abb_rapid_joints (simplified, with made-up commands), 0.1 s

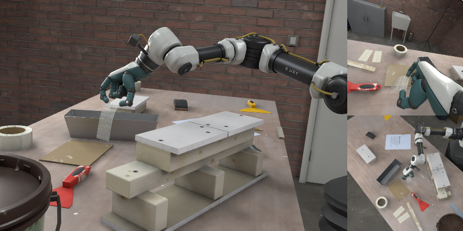R joints 3 103 102 65 -63 97, 499 -590 167, 32 13 -94, 37 -93 0, 26, tips 17 19 107, 17 76 108, 6 45 63, -10 43 56, -22 42 51. Torso joints 273. Camera 957 383 416, -54 -80 -24, -83 55 6
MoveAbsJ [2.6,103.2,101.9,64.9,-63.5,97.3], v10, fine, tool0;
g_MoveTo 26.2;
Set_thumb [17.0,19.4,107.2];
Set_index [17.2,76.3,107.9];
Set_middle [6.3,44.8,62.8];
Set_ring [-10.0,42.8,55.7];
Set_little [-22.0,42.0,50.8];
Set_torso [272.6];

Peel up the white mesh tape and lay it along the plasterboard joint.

MoveAbsJ [2.5,103.7,101.7,65.5,-63.3,97.3], v30, fine, tool0;
g_MoveTo 11.2;
Set_thumb [17.5,36.2,101.1];
Set_index [19.1,58.9,101.4];
Set_middle [6.2,44.8,62.9];
Set_ring [-10.2,43.1,55.5];
Set_little [-21.5,41.6,50.8];
Set_torso [274.0];
